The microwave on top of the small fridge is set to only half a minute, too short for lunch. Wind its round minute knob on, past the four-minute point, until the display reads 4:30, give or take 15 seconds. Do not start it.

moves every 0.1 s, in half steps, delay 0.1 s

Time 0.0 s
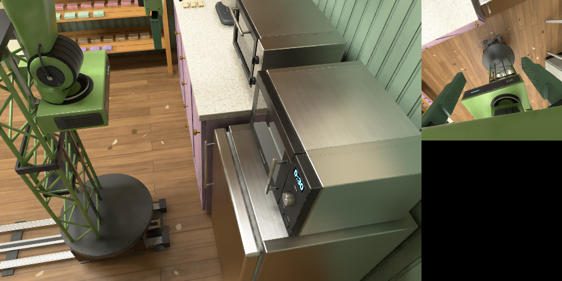C549 R464627467500600500506500400104e391474464

hold
B500500497
B500500488
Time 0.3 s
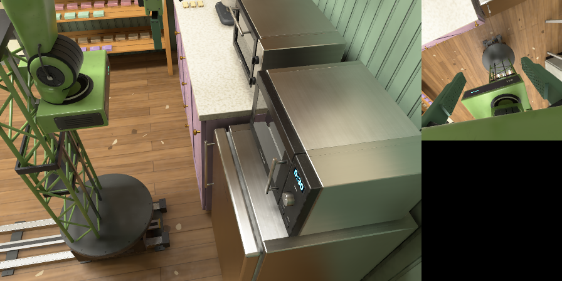C549 R464627467500600500506500400104e391474464

B500500476
B500500464
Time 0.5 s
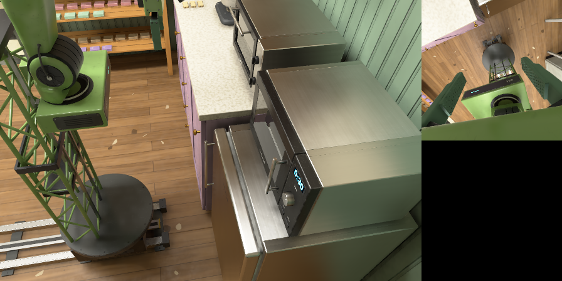C549 R464627465500600500504500400104e391474463

B500500453
B500500444
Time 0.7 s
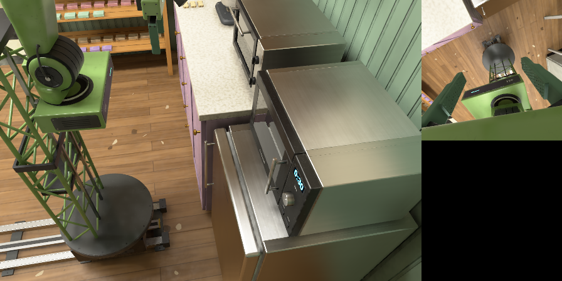C549 R464627459500600500498500400104e391474462

B500500436
B500500429
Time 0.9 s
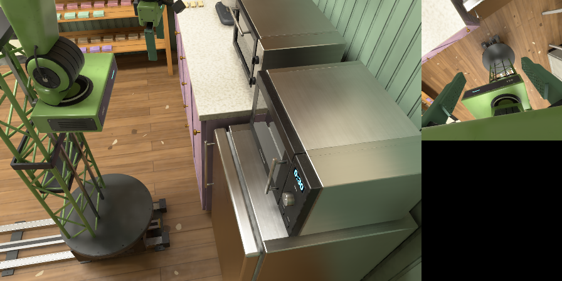C549 R463627450500600500489500401104e391474460

B500500424
B500500422
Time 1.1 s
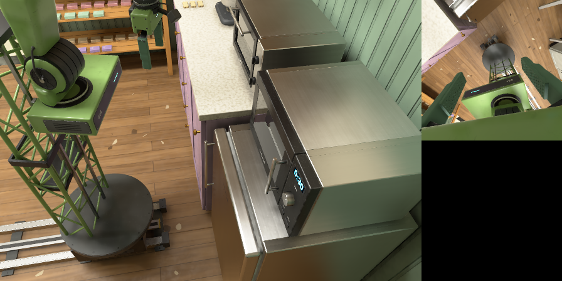C549 R462627440500600500478500402104e391474457

B500500421
B500500422
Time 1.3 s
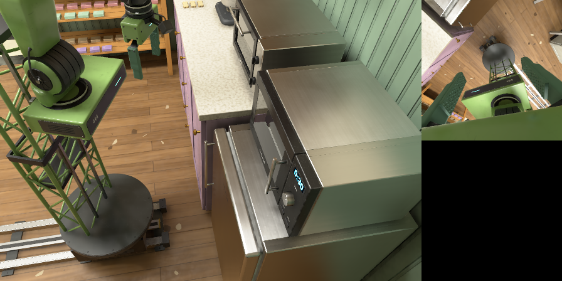C549 R459627429500600500467500406104e390474454

B500500425
B500500431
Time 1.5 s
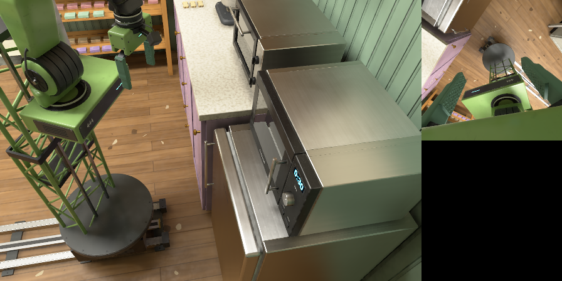C549 R454627418500600500456500410104e389474452

B500500437
B500500445
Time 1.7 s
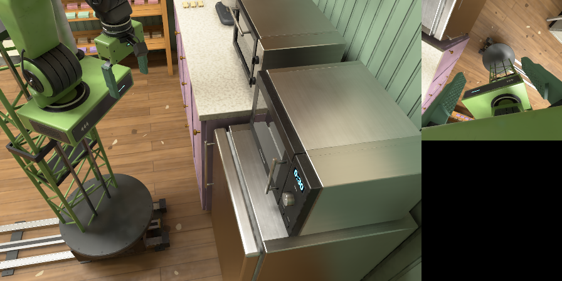C549 R450627409500600500447500415104e388474449

B500500455
B500500466
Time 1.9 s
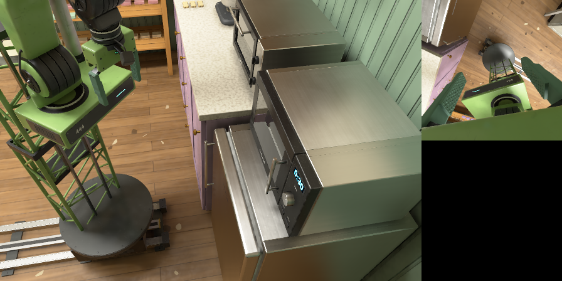C549 R445627403500600500441500420104e387474447

B500500478
B500500490
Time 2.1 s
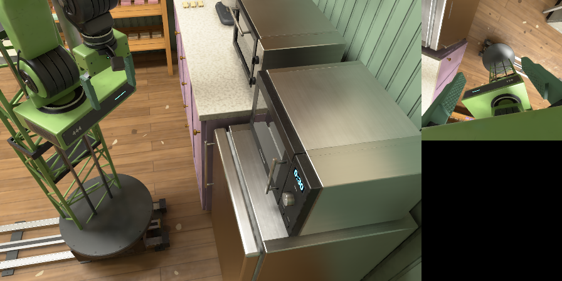C549 R443627399500600500437500422104e386474446

hold
hold
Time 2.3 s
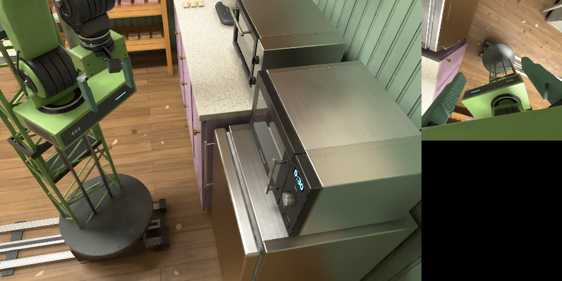C549 R442627398500600500436500423104e386474446

hold
hold
R512506485496490497500
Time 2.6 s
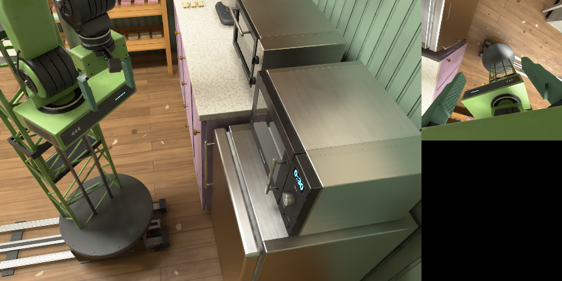C549 R442627398500600500436500423104e386474446

R528516468493480495500
R548526449487466493500
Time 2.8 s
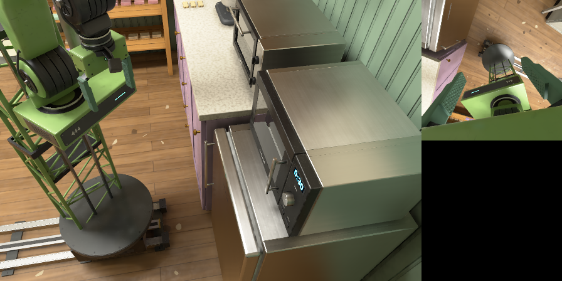C549 R443627397500600499438500421104e387474445

R559532439482456491500
R569540433479448490500
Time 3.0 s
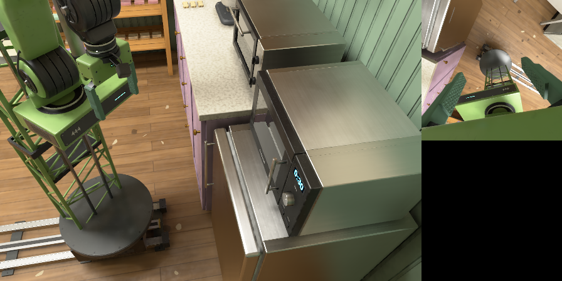C549 R447630392503600495448498415104e392475441

R573546432479442490500
R576548434477438489500
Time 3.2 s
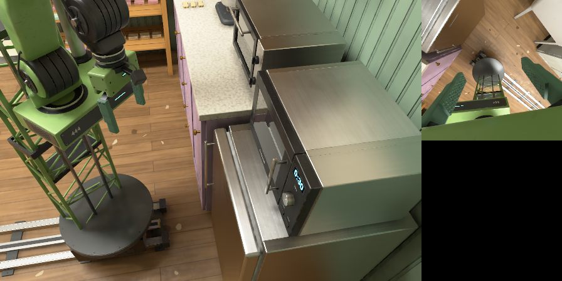C549 R454634385508599489465492407104e399476434

R573546440477438489500
R571546446477438489500
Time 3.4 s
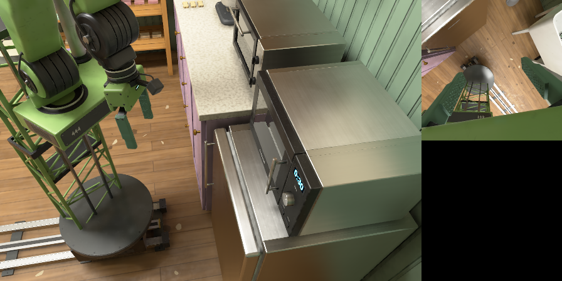C549 R462639378514598484486486402104e408479427

R572550448475438490500
R571550455475438490500
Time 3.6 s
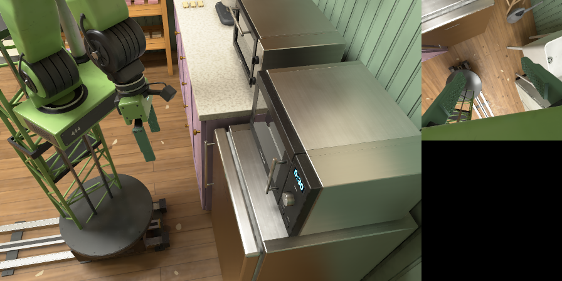C549 R470644372521596480508478403104e416481420

R569550460477438489500
R567550464476440488500
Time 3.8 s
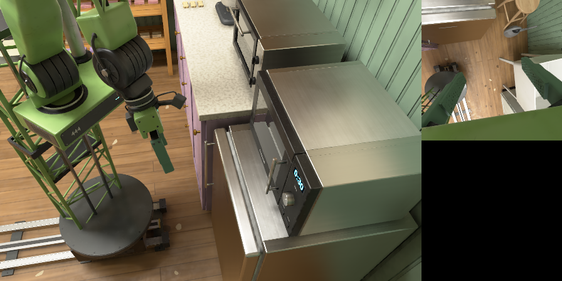C549 R477650367529593477529469410104e424485412

R567552468473440487500
R568552474472440485500
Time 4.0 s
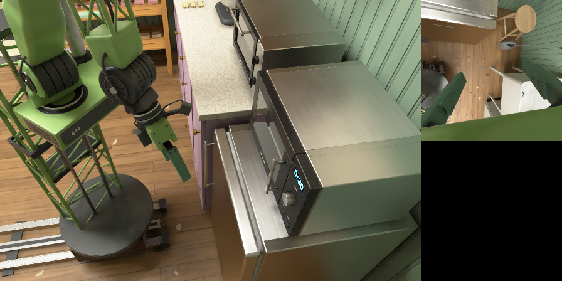C549 R485655363537590477547460421104e432490404

R569552476472440485491
R568552479471442483500
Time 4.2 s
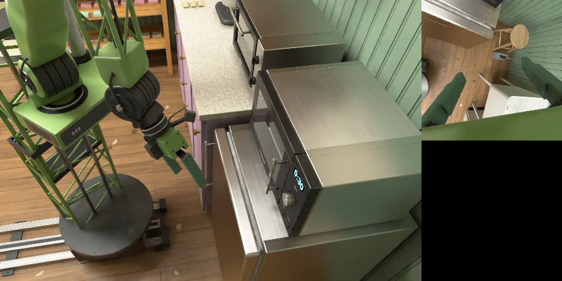C549 R492661360547586477561450438104e439495396

R566552484470444481485
R565552487469444478500
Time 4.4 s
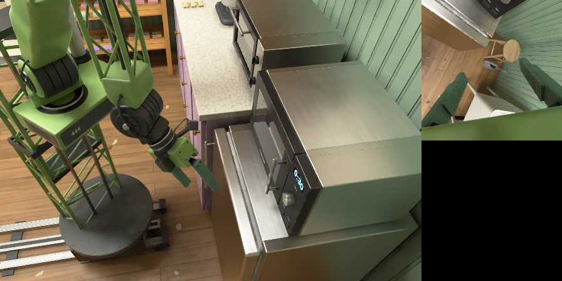C549 R499666358556581480569442458095e447502387

R566552489469446475488
R566552493468448472500
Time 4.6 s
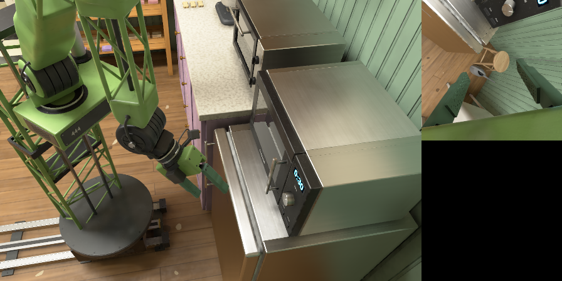C549 R506672356565574483571433480086e454510378

R564550499465450471489
R563548500463454467500
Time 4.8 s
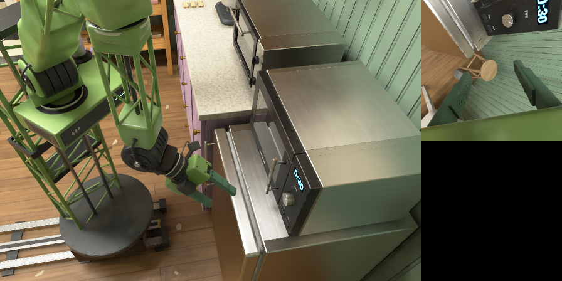C549 R513677355574566488567425501076e461520368

R562544502464458464489
R562542502462460461500
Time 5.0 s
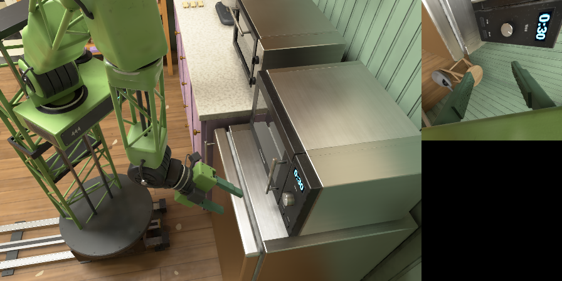C549 R520683355582556493556420523068e467531360

R560538508460464457500
R558532509461468455500
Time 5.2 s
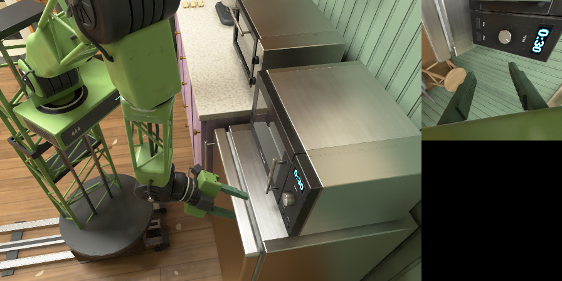C549 R527687355590544499541419541058e473543352

R555526510461472455500
R548518511464478456500
